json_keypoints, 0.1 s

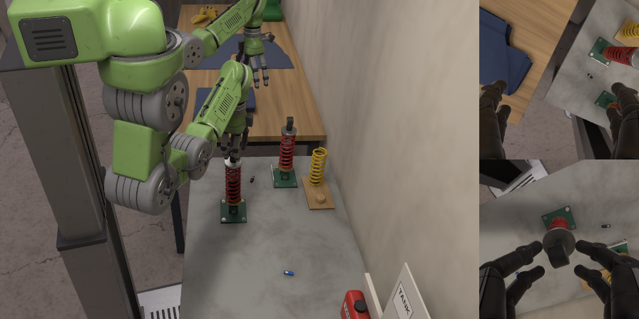R 324 131 272, 0 0 -100, 53 85 0, 40, tips 18 -28 147, 18 28 146, -18 28 147, -18 -28 146. L 465 440 359, 0 0 -100, 23 -97 0, 126, tips 18 74 147, 18 -74 147, -18 -74 147, -18 74 147. Base. Camera 71 -832 1038, 21 75 -63, 96 -26 1
{"right": {"points": [325.0, 130.9, 391.6, 308.4, 105.1, 271.7, 340.5, 156.3, 271.5], "thumb": [18.4, -27.9, 146.8], "index": [18.4, 28.5, 146.2], "middle": [-18.4, 27.9, 146.5], "ring": [-18.4, -28.0, 146.3]}, "left": {"points": [464.7, 439.6, 479.2, 481.3, 368.3, 359.3, 448.3, 510.7, 359.2], "thumb": [18.4, 74.0, 146.6], "index": [18.4, -74.1, 146.5], "middle": [-18.4, -74.0, 146.5], "ring": [-18.4, 74.1, 146.5]}, "base": [0.0, 0.0, 0.000]}

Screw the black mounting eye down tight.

{"right": {"points": [331.3, 133.8, 391.3, 327.5, 103.4, 271.4, 333.8, 163.5, 271.2], "thumb": [18.4, -27.4, 147.0], "index": [18.4, 28.3, 146.3], "middle": [-18.4, 27.9, 146.8], "ring": [-18.4, -28.1, 146.7]}, "left": {"points": [464.9, 440.1, 478.9, 481.4, 368.8, 359.0, 448.5, 511.1, 358.9]}, "base": [-0.1, 0.3, 0.000]}
